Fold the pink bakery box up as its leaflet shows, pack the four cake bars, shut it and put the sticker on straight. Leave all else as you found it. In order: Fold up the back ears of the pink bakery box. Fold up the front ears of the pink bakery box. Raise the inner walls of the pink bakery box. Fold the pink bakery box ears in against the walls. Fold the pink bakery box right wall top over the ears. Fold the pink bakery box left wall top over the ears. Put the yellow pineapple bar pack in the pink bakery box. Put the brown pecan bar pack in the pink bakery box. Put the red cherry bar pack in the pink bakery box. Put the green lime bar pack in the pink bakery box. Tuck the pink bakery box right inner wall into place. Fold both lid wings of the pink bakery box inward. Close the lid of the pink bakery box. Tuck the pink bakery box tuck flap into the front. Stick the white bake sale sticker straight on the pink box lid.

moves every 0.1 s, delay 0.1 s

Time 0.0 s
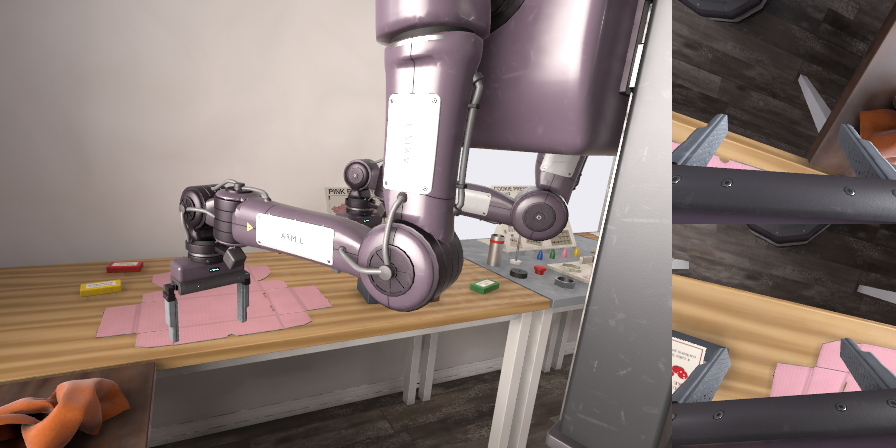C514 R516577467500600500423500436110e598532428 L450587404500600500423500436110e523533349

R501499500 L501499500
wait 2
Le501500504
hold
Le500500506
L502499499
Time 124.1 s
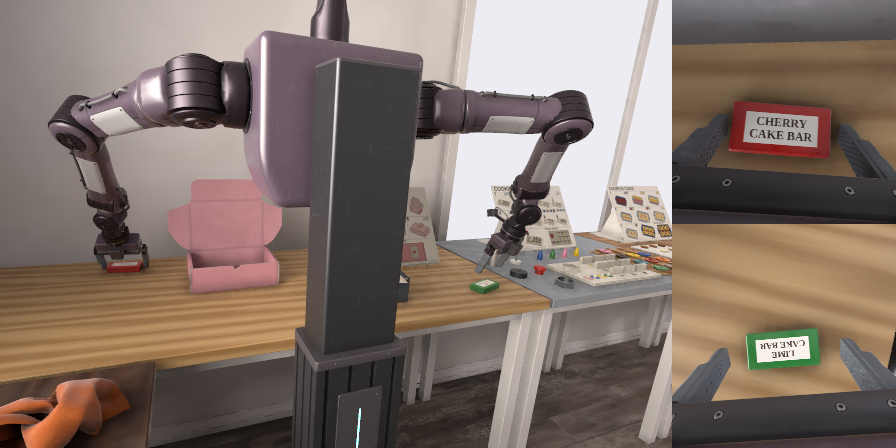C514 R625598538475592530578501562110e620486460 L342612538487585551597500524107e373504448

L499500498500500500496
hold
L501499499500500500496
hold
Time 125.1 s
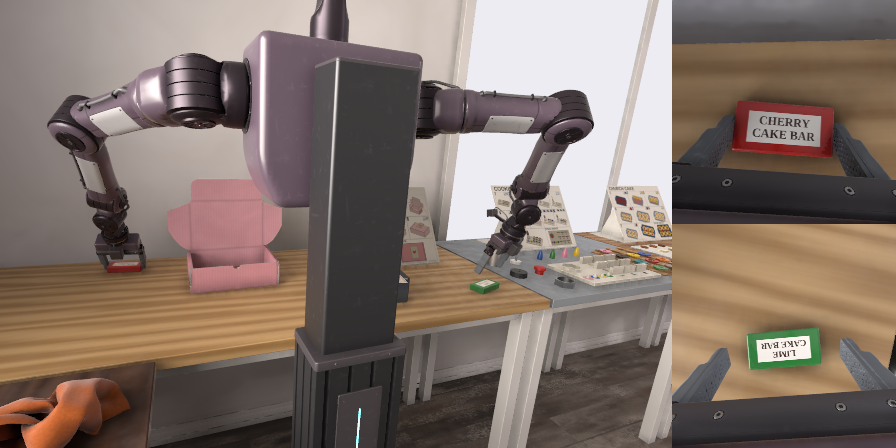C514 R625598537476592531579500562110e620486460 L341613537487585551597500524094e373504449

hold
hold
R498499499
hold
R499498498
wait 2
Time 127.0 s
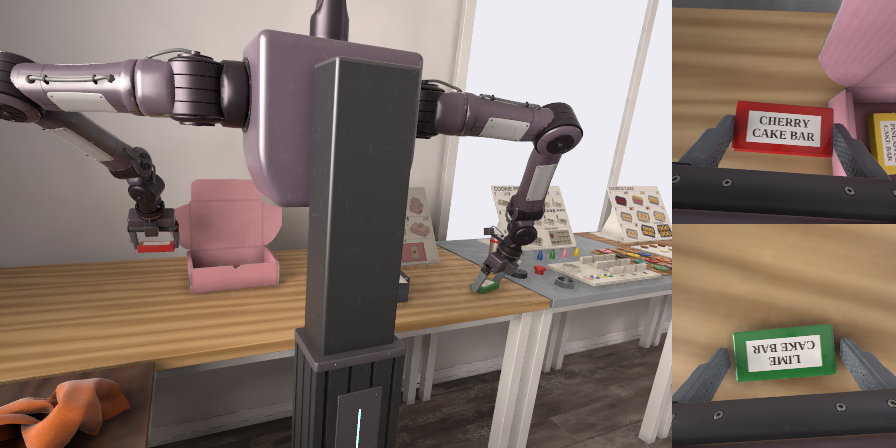C514 R624613537476592531579500562110e620492468 L383586516484585551595500530094e366490422

L557495515500496500500e506502552
R500499499 L556498518500497500500e513503560
L553501522500497500500e520509562
L550504525500497500500e525512561
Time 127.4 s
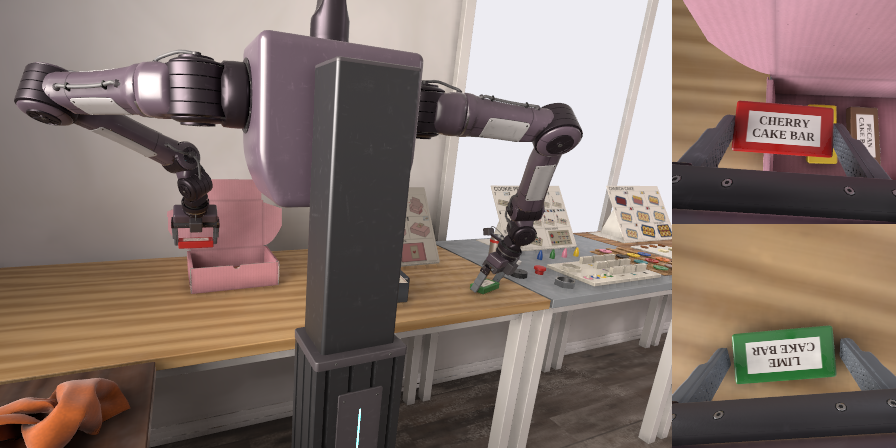C514 R624613537476592530579500562110e620492468 L409584524481585549594501535094e371493447

L542505522500497499500e527511550
R499499498500499500496 L530503517e523509534
R499498498 L515501509e513503518
Le505500506
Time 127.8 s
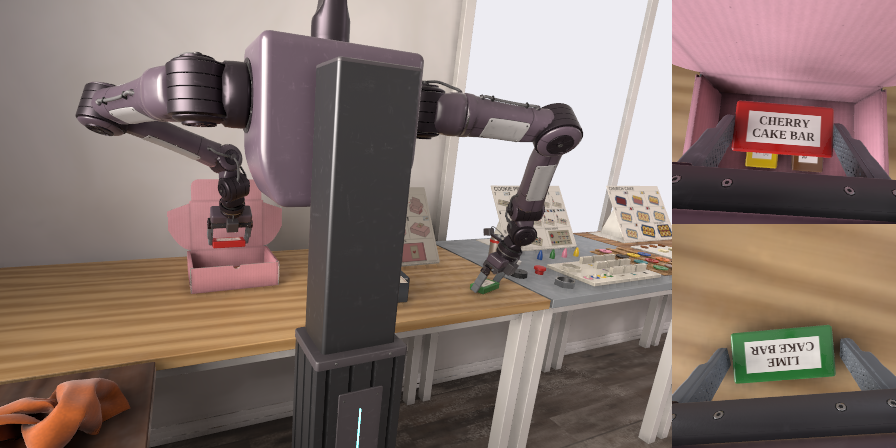C514 R625613537475592530578500563110e620492468 L425586534480585548592500538094e380496463

R499498498501501500496 L499499498501500500500
hold
R500499499500500500496
hold
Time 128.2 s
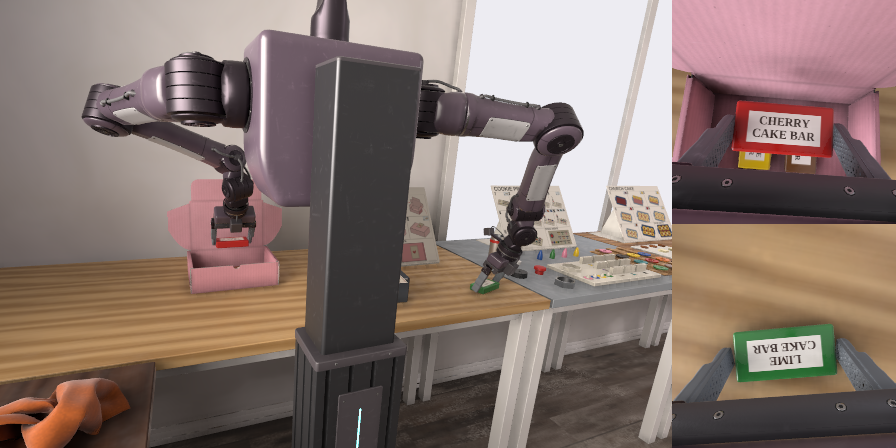C514 R624613537476592531578500562098e620492467 L425586534479585549592500538094e380496463

R500499499500500500496
R499499499
R499499499500500500496
hold
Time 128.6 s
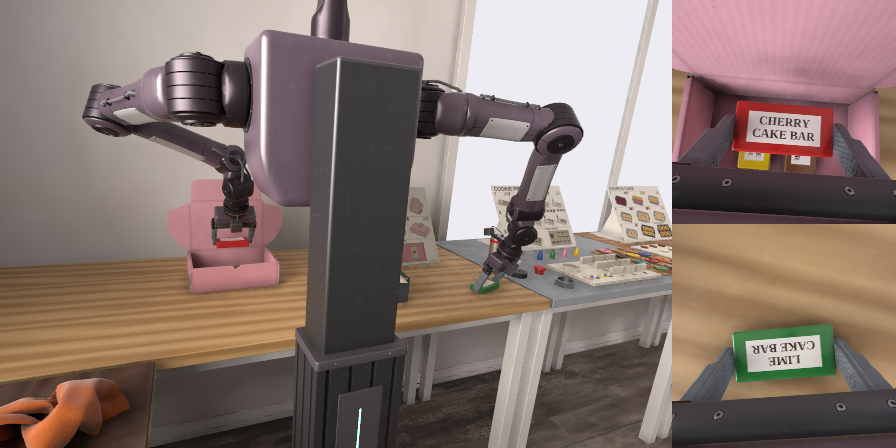C514 R624613537475592531578500562095e620492468 L426587534479585549592500538094e380496463

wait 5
L497500498
hold
hold
hold
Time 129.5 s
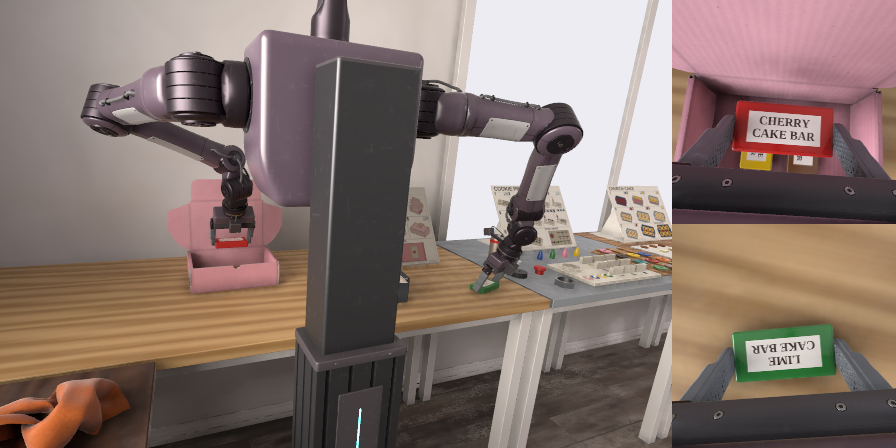C514 R624613537475592531578500562095e620492468 L425587534479585549592500538094e380496463

L498511503
L497524507
L497535506
L498538503
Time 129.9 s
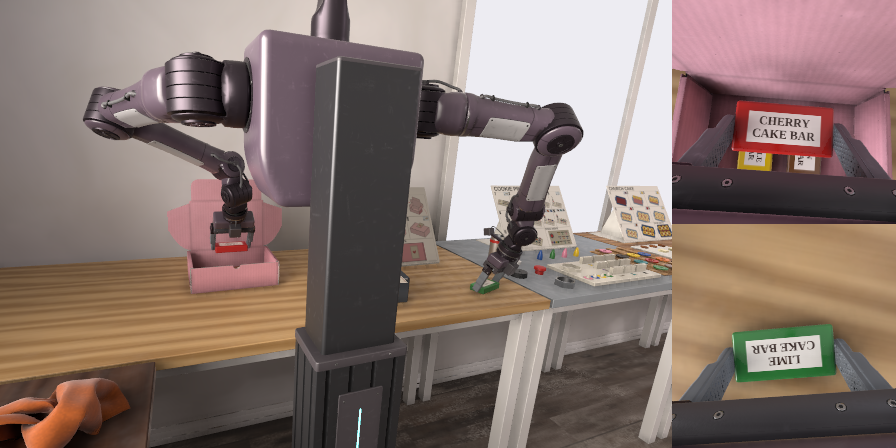C514 R624613537475592531578500562095e620492468 L424594536479585549592500539094e382500464

L499530500
L500517498
L500508498
L500505498500501500516
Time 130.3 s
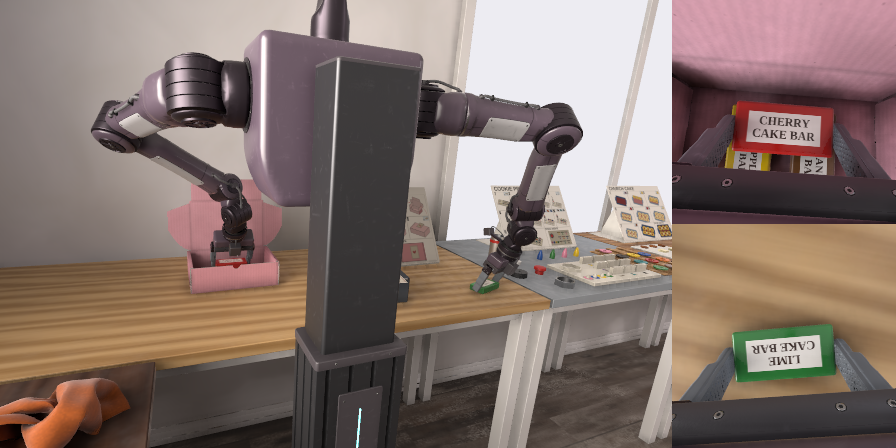C514 R624613537475592531578500562095e620492468 L424606536479585549592500538094e383505465

hold
hold
hold
L499500499
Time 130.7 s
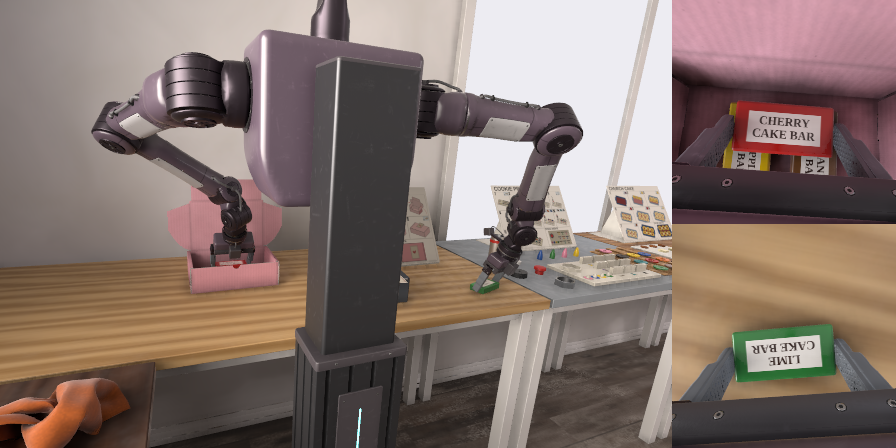C514 R624613537475592531578500562095e620492468 L424607536480585549593500538110e384505465

hold
R499494499 L500495499
R496472499e500491482 L501473496
R490450499e500485469 L499450492500500500496
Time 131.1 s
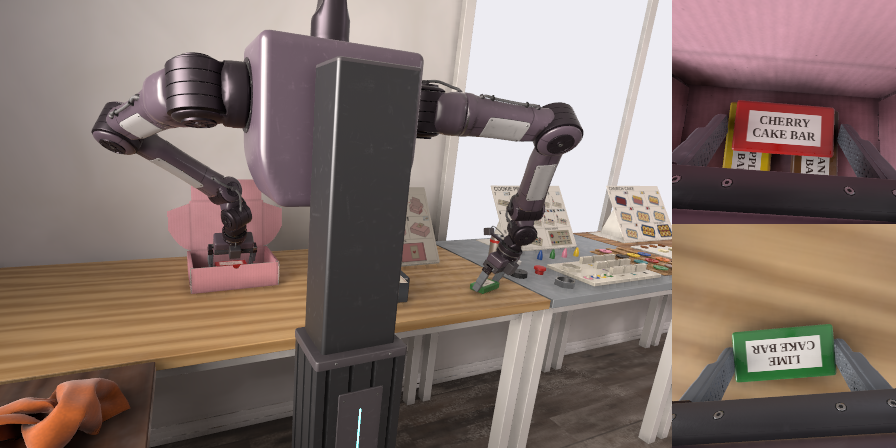C514 R624611537475592530578500562095e620490464 L424605536480585549593501538110e382503464

R471451499e499486471 L487447486502502501500
R451465501500501500500e498491480 L472456482504506503500
R439478504e499498490 L456476479505509505500
R435486504e501501498 L447493479506511505496
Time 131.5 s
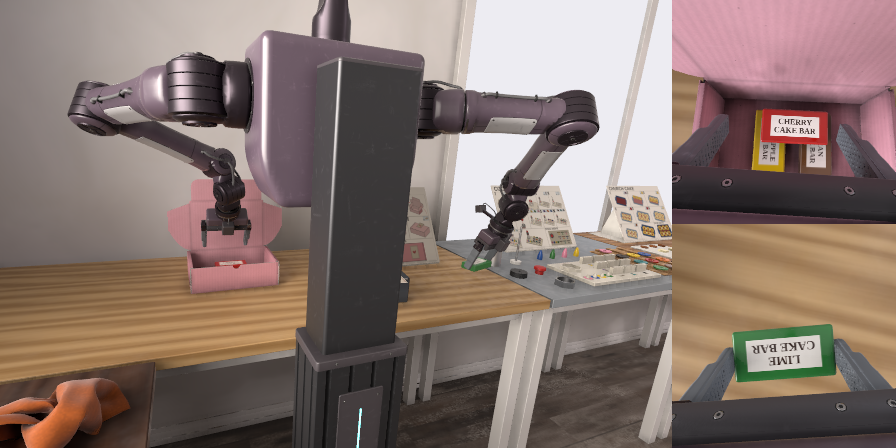C514 R609593538476592531579500561095e619486453 L416584530480582554595502532106e371492448

R435490504 L445500478507512505500
R436490504500501500500e501505511 L444500478508512506496e487501424
R436491503e502508517 L444500477508511506500e497507428
R436492502e502506527 L445499477508511506496
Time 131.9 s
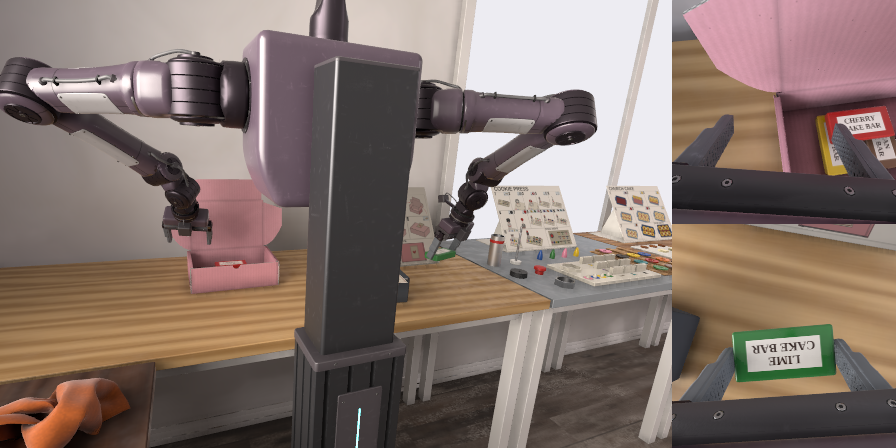C514 R580588540477592531580500560095e620488458 L391584520484575565599508515098e366492416

R436493502500501501500e501506535 L454499480507510505500
R435494501 L467500486505507504496
R436494501500501501500 L483501493502504502500
R436495499500502500500 L495500498501501501496
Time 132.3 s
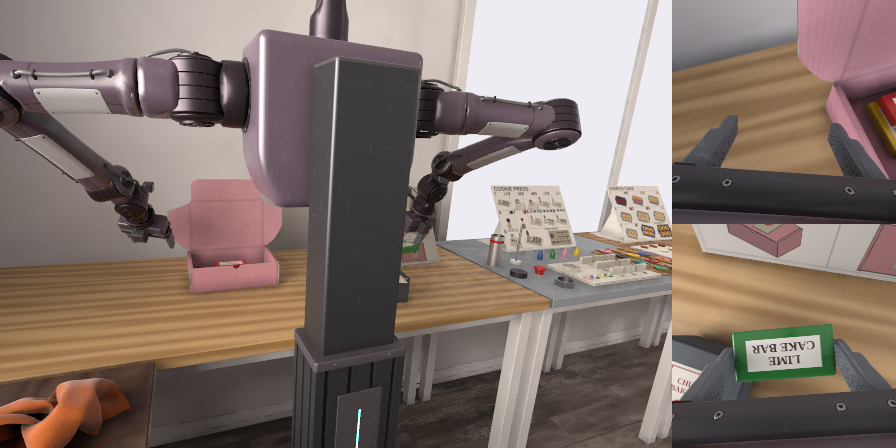C514 R550586540477592531581500559095e618490478 L373584513488568573599514504090e368491402

R436496497500502500500
R436497495500502500500 L501500499500500500496
R436497494500503501500e450497579
R436497494500504501500e437496574 L500499498500500500496e501499501
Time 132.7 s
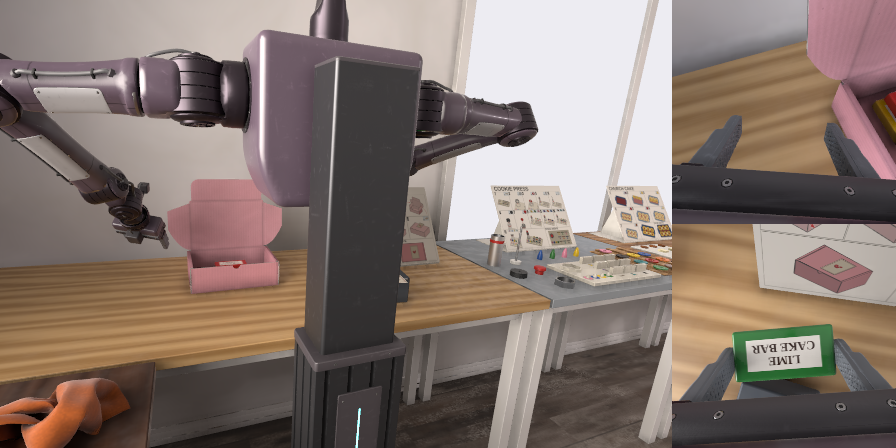C514 R521584539478592532583500556095e602489512 L373584513488567573599514503082e368493401

R437497493501504500500 Le499494505
R435500489500505500500 L501498500500500500496
R436501489500505500500
R436500488500505500500 L501499499500500500496
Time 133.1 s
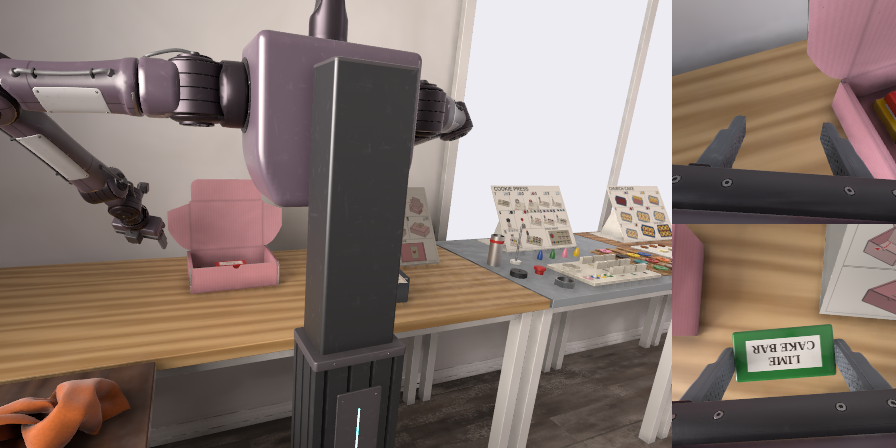C514 R493584536480592534586500550095e567490535 L373584513488568573599514503074e368491402

R437501486500505501500 L501498499
R438501485500505501500 L501498499501500500496
R438501485500504500500e427508496
R438502484500504500500e426499488 L502499499500500500496
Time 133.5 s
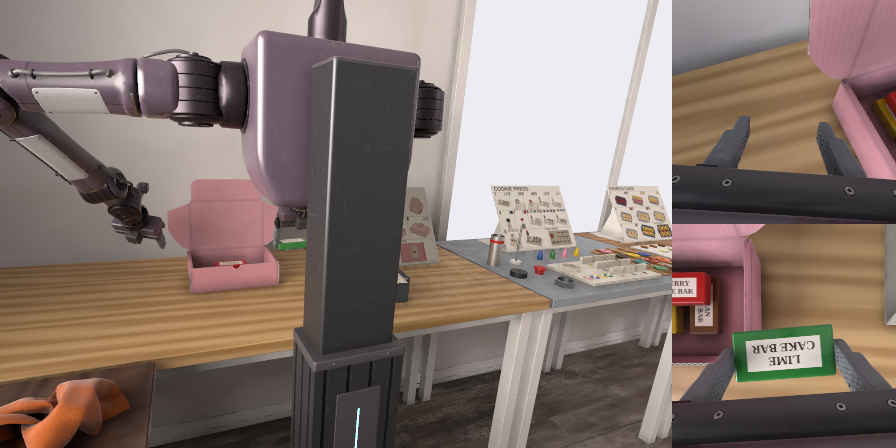C514 R464585530483592535590500544095e533495537 L373584513488567573599514503066e368491402

R438502484500504501500e431497481
R441502485501503501500e439500476 L501499499500500500496
R451501487e453505476
R465500489500501501500 L502499500500500501496
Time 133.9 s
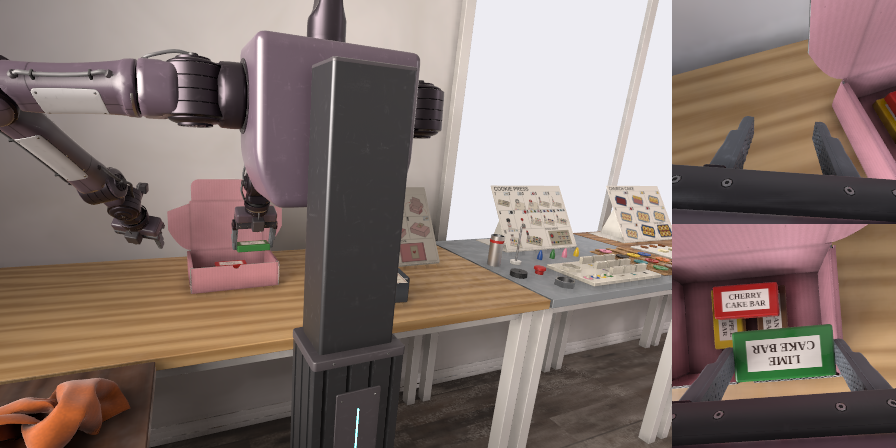C514 R437587523485592536592499538095e506495527 L373584513488567573599514503058e368491402

R483500494
L503499500500500500496
L502499499
R502499500 L501498499500500500496
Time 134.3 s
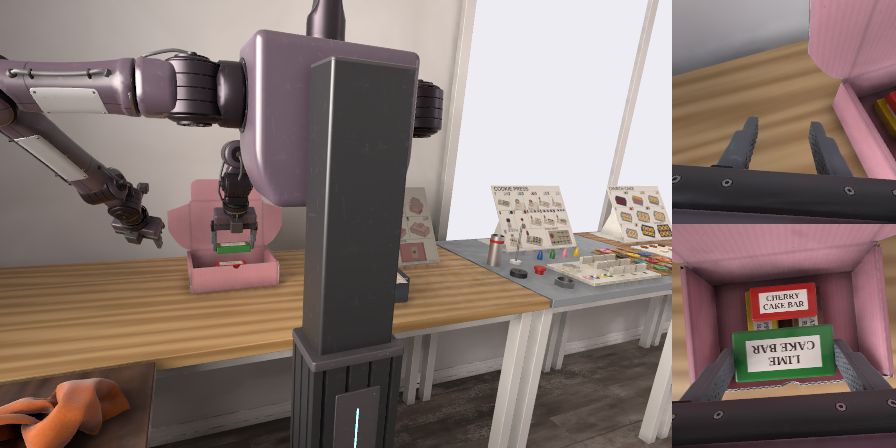C514 R430587521485592536593500538095e502496525 L373584513488567573599514503050e368491402

hold
L501499499500500500496
hold
R502499500
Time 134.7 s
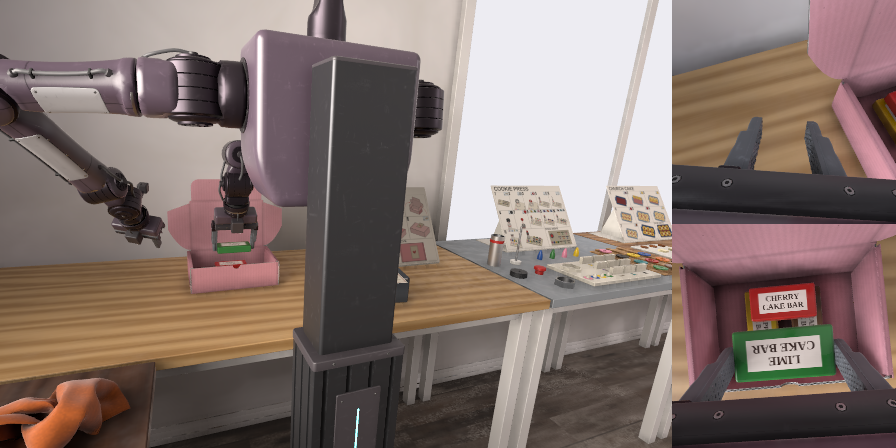C514 R430587521485592536593500538095e502496525 L373584513488567573599514503042e368491402

R503499500 L503499500
R503499500
hold
hold
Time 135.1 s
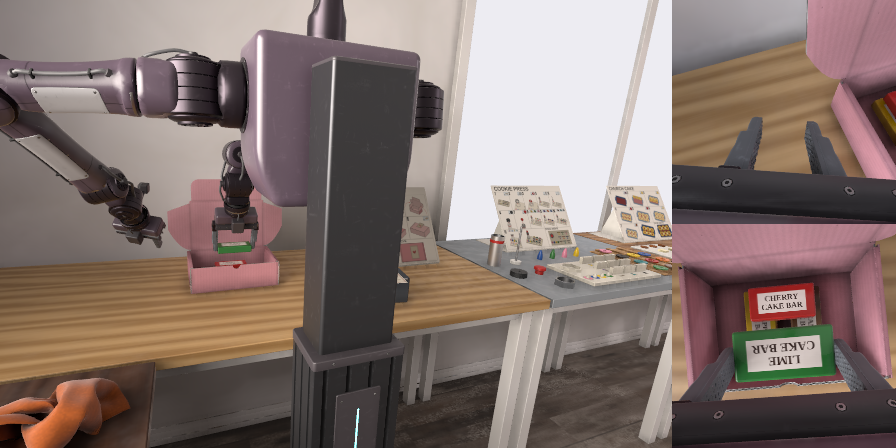C514 R430587521485592536593500538095e503496525 L373584513488567573599514503042e368491402

R499511503
R498524507
R498535506500499500500
R499539503
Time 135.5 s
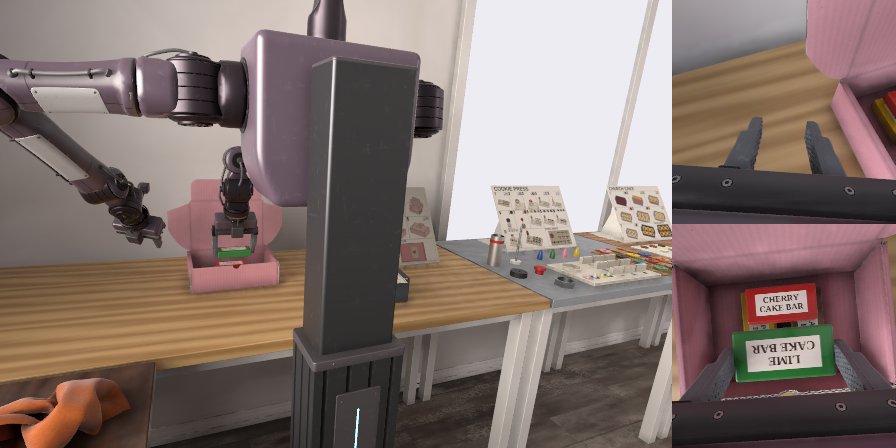C514 R429595523485592536593500538095e502501523 L373584513488567573599514503042e368491402

R500529500
R501516499 L502499499
R502509499
R502505499500500500516
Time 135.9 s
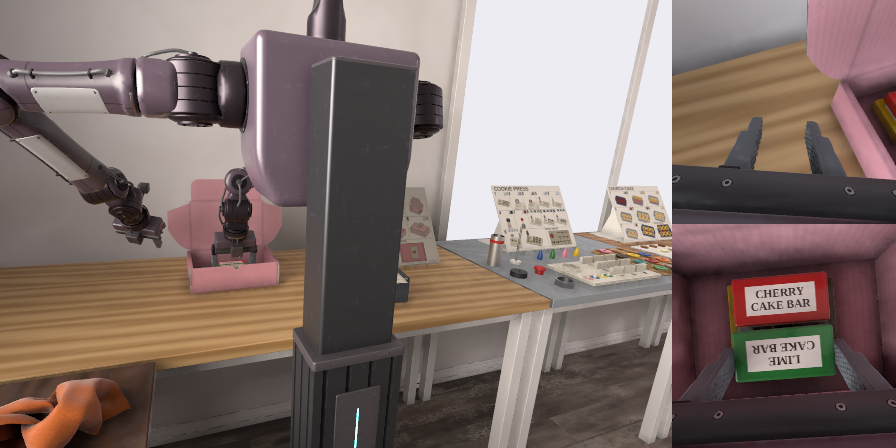C514 R429606524485592536592500538095e501506521 L373584513488567573599514503042e368491402

hold
hold
hold
hold
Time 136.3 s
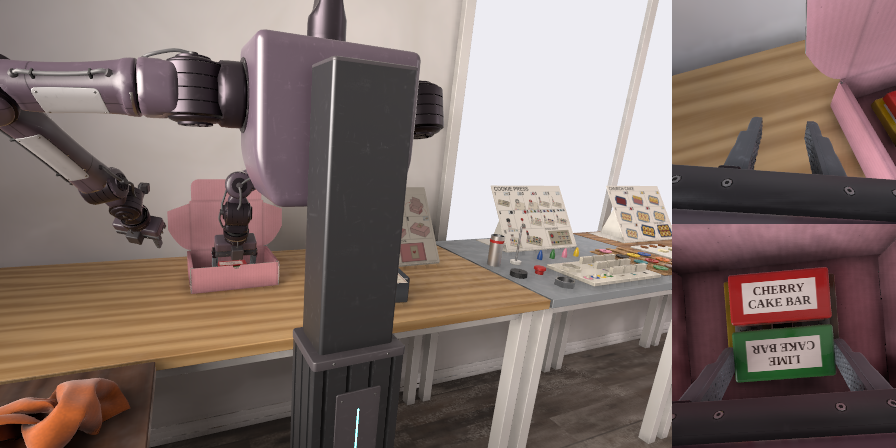C514 R429607524485592536592500538106e501506521 L373584513488567573599514503042e368491403

hold
R502495499
R503472496
R506450496501500501496
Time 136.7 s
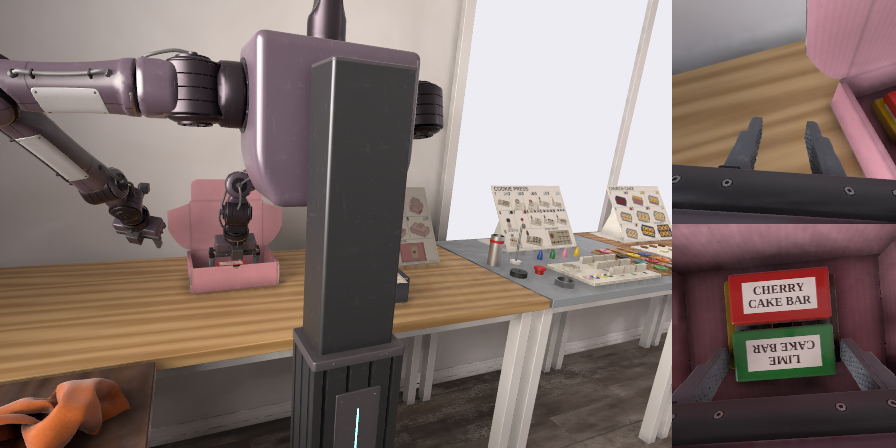C514 R429605523485592536592500538110e501504522 L373584513488567573599514503042e368491403

R517448504504497501500e515467517
R530457514507494501500e527468522
R542475526510491502500
R549492534512489503496
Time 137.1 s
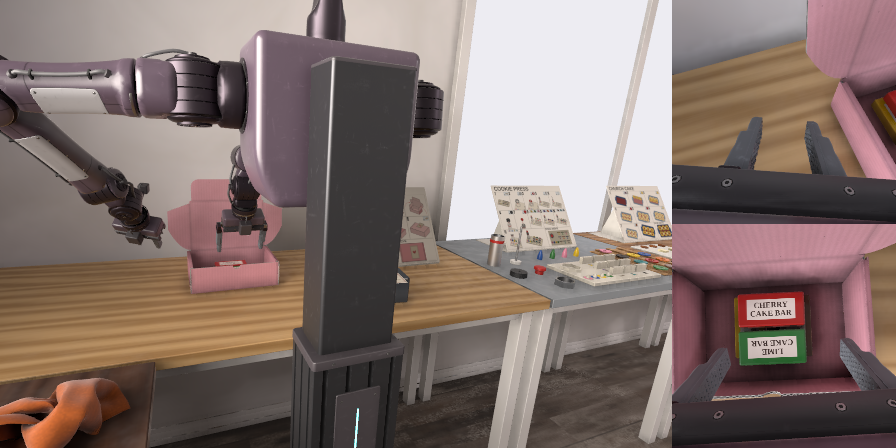C514 R438585527480589542589499545106e514491532 L373584513488567573599514503042e368491403

R552499537513488503500
R551499536514488503496e556481513
R548500533513489503500e555480507
R545500530511490503496e561486501
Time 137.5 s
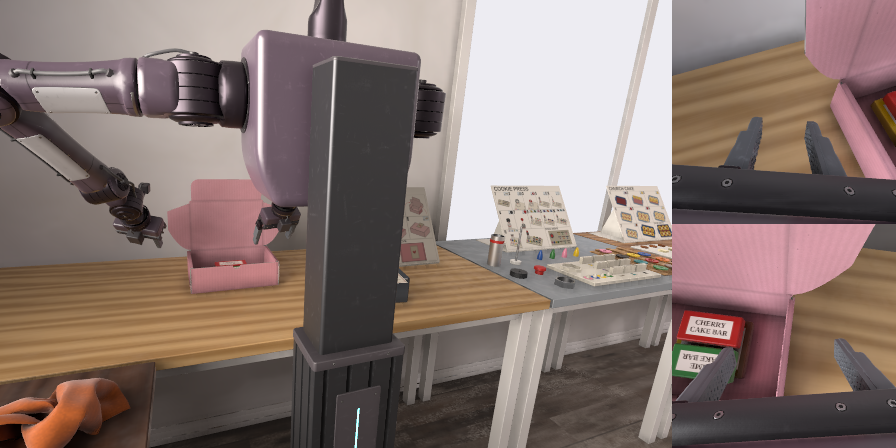C514 R460584544467578554580492559098e539483538 L374584513488567573599514503042e368491402

R539499526510491503500e559494497
R532499522509492503496e548497494
R520499514506495502500e529500495
R507498505502498501496e510500498
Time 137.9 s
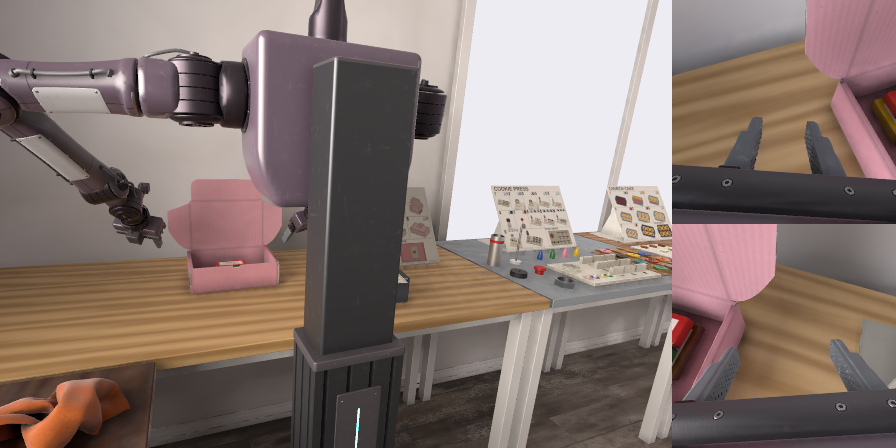C514 R476585555458568560573486567090e560481537 L374584513488567573599514503042e368491402

hold
R499500500500500500496
hold
R501499499500500501496
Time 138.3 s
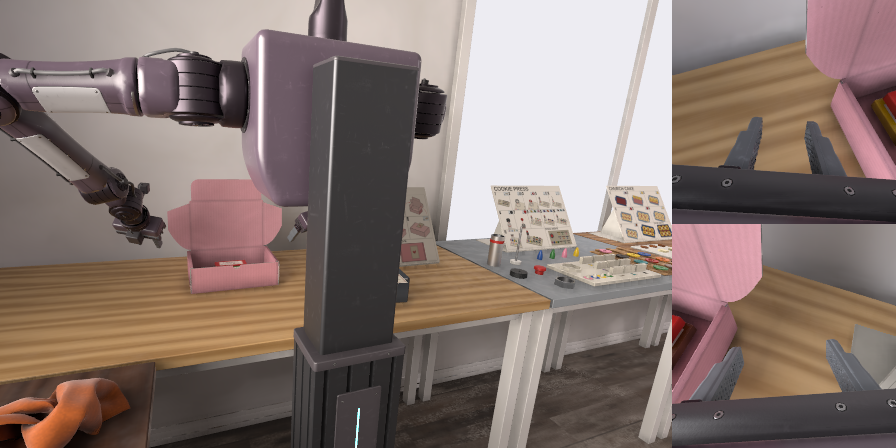C514 R476584556457568560572486568082e560481537 L373585513488567573599514503042e368491403

hold
R502499499500500500496
hold
R501499500500500500496
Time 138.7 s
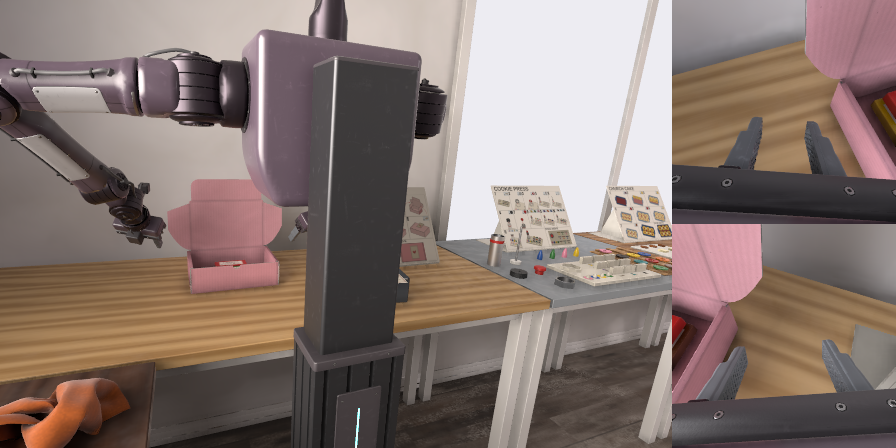C514 R476584555457568560572486568074e560481537 L374584513488567573599514503042e368491402

hold
R501500500501500500496
hold
R501500499500500500496
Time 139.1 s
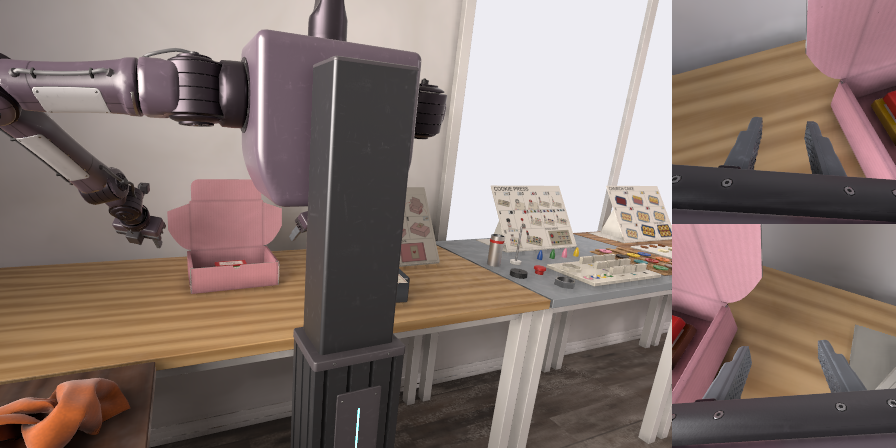C514 R476584556457567560572486568066e560481537 L373584513488567573599514503042e368491402

hold
R502499499500500500496
hold
R501499499500500501496
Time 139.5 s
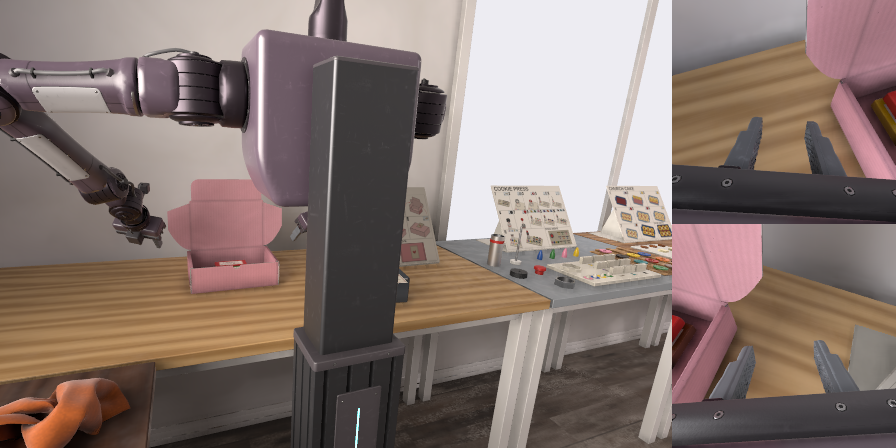C514 R476584556457567560572486568058e560481537 L373584513488567573599514503042e368491402

hold
R502500500500500500496
R502500500
R501499499500500500496
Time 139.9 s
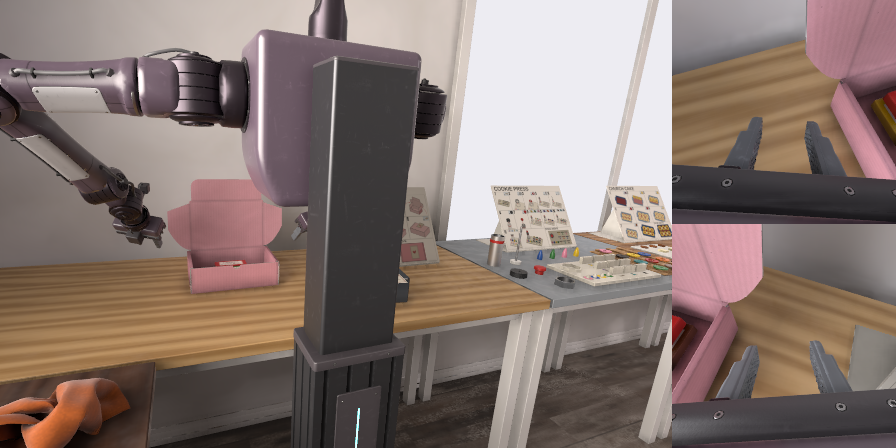C514 R476584556457567560572486568050e560481537 L373584513488567573599514503042e368491402

R501499499
R500497500500498498500 L502496501499502501503
R495489502499492494500e511499497 L504488506495508504500
R490479504498485489500e516498496 L506479510490515507500
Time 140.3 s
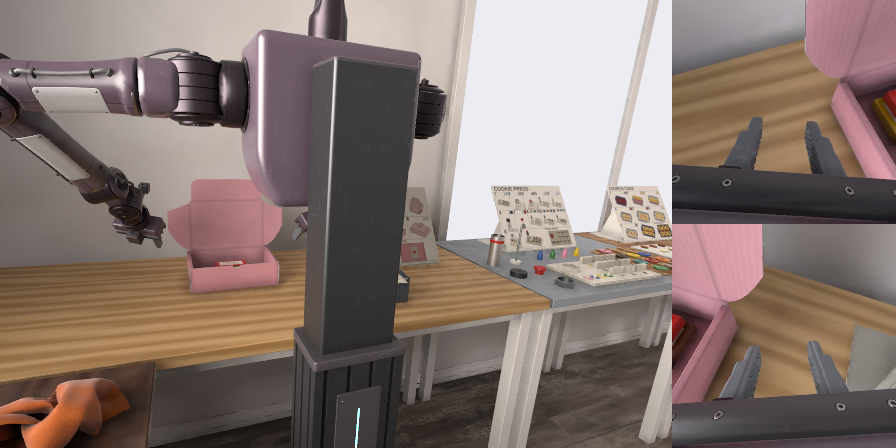C514 R475583556457569558570484570046e562481536 L374583513489569572599515500042e368490403

R488473505497480484500e509494497 L508471514487521510500
R486468506497477482500e497485499 L509467516485524511500
R485467507496476481500 L508467516484524511500
R484468508496476480500 L507468517484524512500
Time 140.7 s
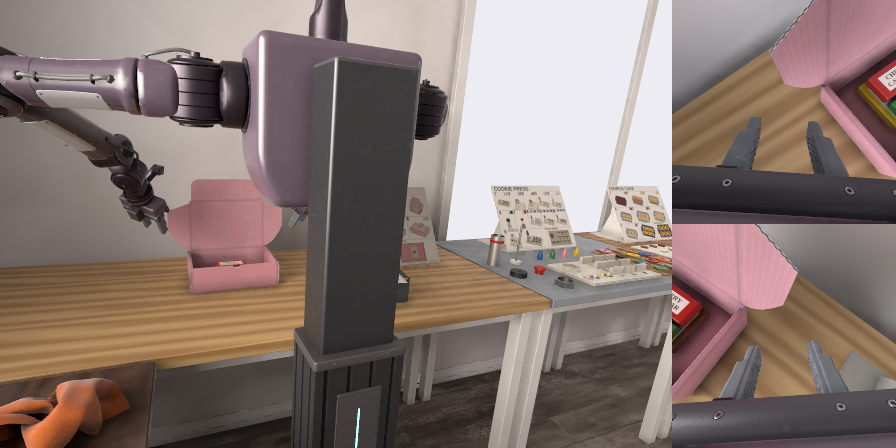C514 R469571558459581542539474588046e562474535 L377571520499581559590526465045e366486411

R483472509497476480500 L507472519483524512500
R480477511497476481500 L508476523483524512500
R477482514496476481500 L510481527484525512500
R478487514496477482500 L510485528485523511500
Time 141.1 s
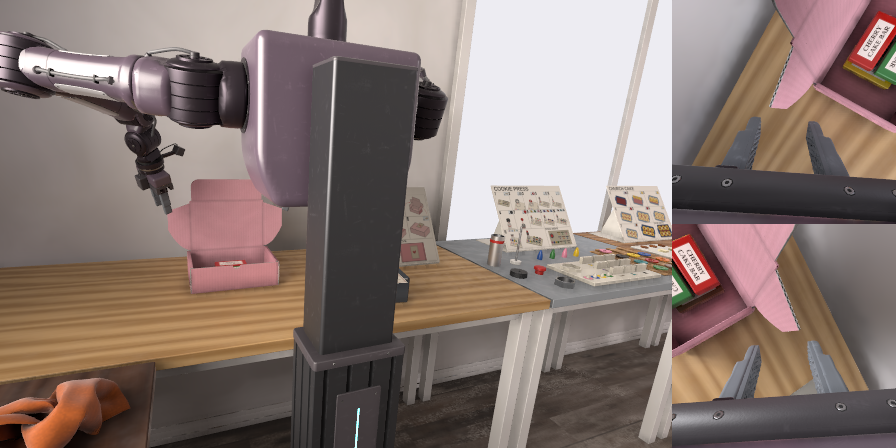C514 R460559563473593525495473596046e543463535 L379560530501593536564527428045e368476436

R482489511497482485500 L508489523487519509500
R487492507498487490500 L506491516491513506500
R494495502500493496500 L504495506496506503500
hold
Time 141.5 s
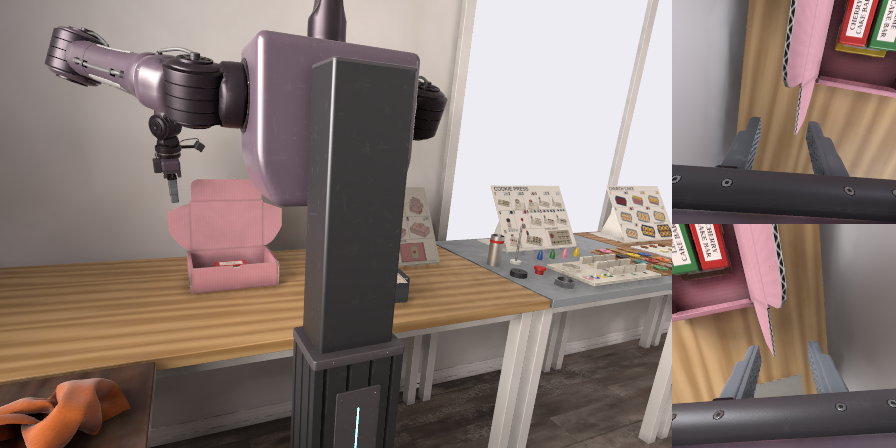C514 R452556568487598515466481592046e527461532 L381556539498598520541519411045e375471453

hold
hold
R502511496498498498500 L503511496499500500500
R503523493496497497484 L505522493496501499485
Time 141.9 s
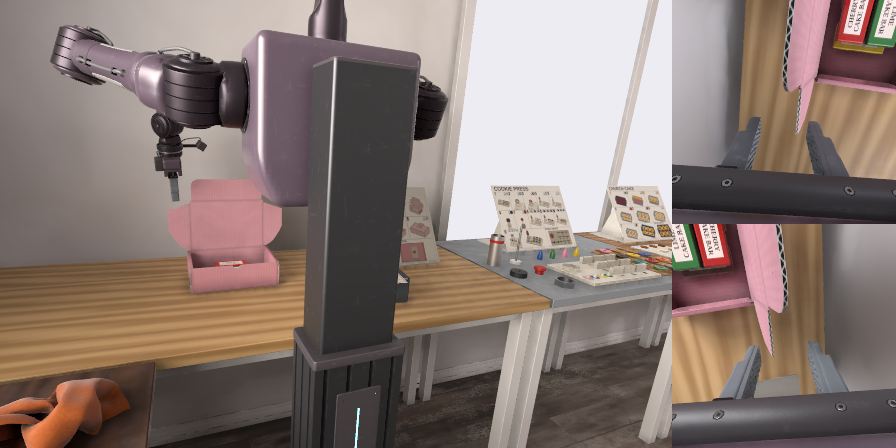C514 R452556568488598516465481592046e526462532 L382556539498598520541519411045e375471453

R502526492493498497500 L505525492493500497500
R503523493491499497472 L505522493491500496473
R504516492493500497500 L505516493493500497500
R504509492496500498460 L505509493496500499468
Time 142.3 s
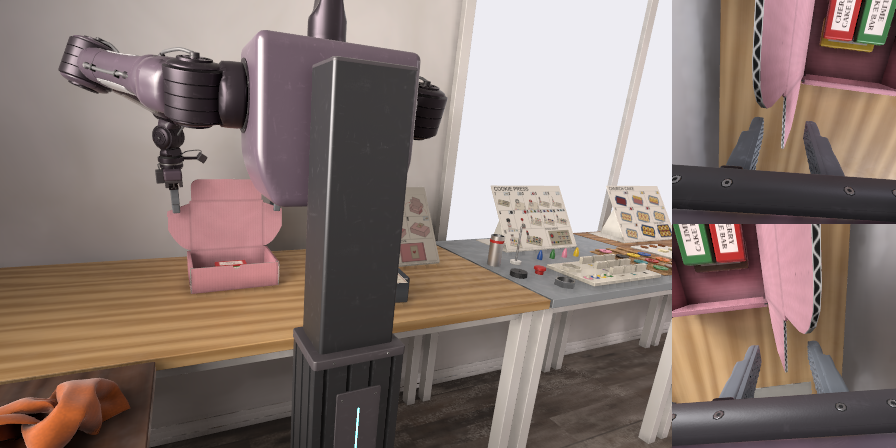C514 R453567565493600504462493592036e522468532 L383567536502600509541507409025e377475458

R504503491497500499471 L505503491497500499500
R505500490497500499500 L505500489497500499500
R504500494 L504500494
hold
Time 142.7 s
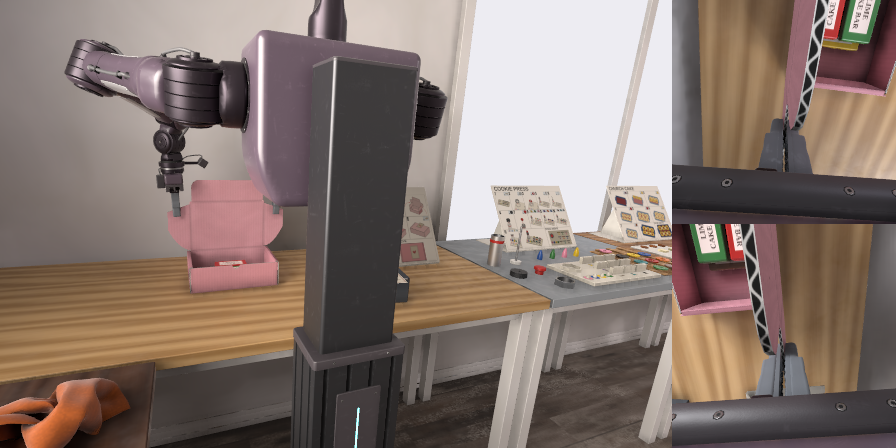C514 R454569561495600500462498592002e521469532 L385568532504600504541502409002e377475458

hold
hold
R502500499
R502500497501504501500 L502501497501496501500
